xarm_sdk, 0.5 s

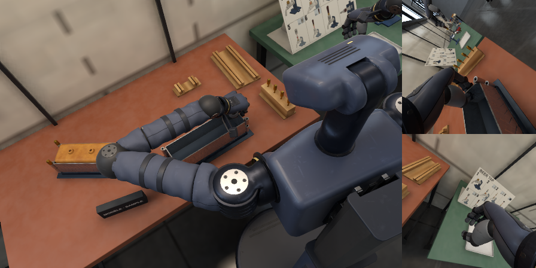R 445 -399 211, 0 1 -100, 100 0 0, 21, tips 15 29 124, 21 65 125, 4 65 125, -13 65 122, -27 67 109. L 416 58 84, 28 -6 -96, -16 98 -11, 0, tips 15 -41 124, 24 -52 125, 6 -52 125, -10 -43 56, -22 -42 51. Base. Camera -178 318 946, 55 -10 -83, -37 -92 -13
right.set_servo_cartesian([445.1, -399.4, 211.3, 179.8, -0.3, 90.2])
right.set_gripper_position(185)
right.move_thumb(15.1, 29.2, 124.0)
right.move_index(21.1, 65.2, 125.0)
right.move_middle(4.2, 64.9, 124.8)
right.move_ring(-13.0, 64.8, 121.6)
right.move_little(-27.5, 67.3, 109.4)
left.set_servo_cartesian([415.9, 57.8, 83.9, -173.3, 15.5, -169.0])
left.set_gripper_position(0)
left.move_thumb(14.7, -40.7, 123.6)
left.move_index(23.8, -51.8, 125.2)
left.move_middle(5.7, -52.2, 124.7)
left.move_ring(-10.0, -43.4, 55.7)
left.move_little(-21.8, -41.9, 51.1)
base.move(0.0, 0.0, 0.0)

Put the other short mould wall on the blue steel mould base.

right.set_servo_cartesian([445.1, -399.5, 211.3, 179.8, -0.3, 90.2])
right.set_gripper_position(187)
right.move_thumb(15.1, 29.0, 124.0)
right.move_index(21.2, 65.3, 125.0)
right.move_ring(-13.0, 64.5, 121.2)
right.move_little(-27.5, 66.7, 109.2)
left.set_servo_cartesian([415.5, 57.5, 69.8, -173.3, 15.5, -169.0])
left.move_thumb(19.2, -78.6, 100.7)
left.move_index(17.6, -29.7, 112.7)
left.move_middle(4.6, -33.6, 112.9)
left.move_ring(-10.1, -43.7, 55.5)
left.move_little(-21.5, -41.9, 51.2)
